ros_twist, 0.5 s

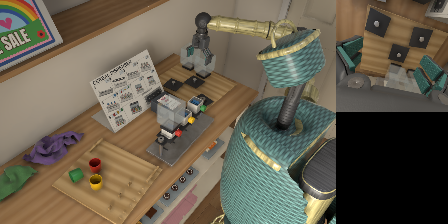R 746 -408 252, -1 1 -100, 100 9 0, 112. Base. Camera -203 785 1229, 52 -53 -67, -69 -72 3

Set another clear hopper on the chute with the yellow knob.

twist: {linear: {x: 0.103, y: -0.209, z: -0.061}, angular: {x: 0.00, y: 0.01, z: -0.05}}
gripper: {position: 0.112}
cmd_vel: {linear: {x: 0.000, y: 0.000}, angular: {z: 0.000}}
